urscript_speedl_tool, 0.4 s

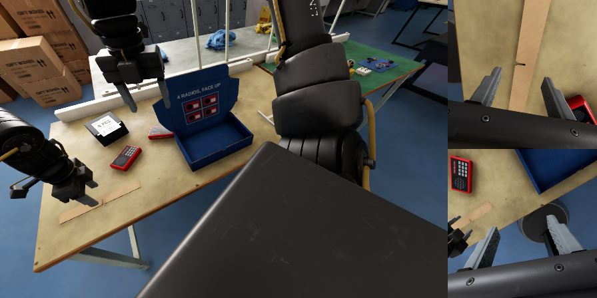R -182 242 339, 0 100 0, 98 0 21, 70. L -419 492 215, 1 100 0, -46 1 89, 59. Base. Head -52 51. Camera 554, 0 78 63, 100 0 0

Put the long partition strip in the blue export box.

speedl(in_tool([0.000, 0.000, 0.000, 0.00, 0.00, 0.00]), a=5) # right
rq_move(92) # right
speedl(in_tool([-0.004, 0.003, 0.012, 0.00, 0.00, -0.05]), a=5) # left
rq_move(118) # left
set_base([0.000, 0.000, 0.000])
set_head([0.00, 0.00])
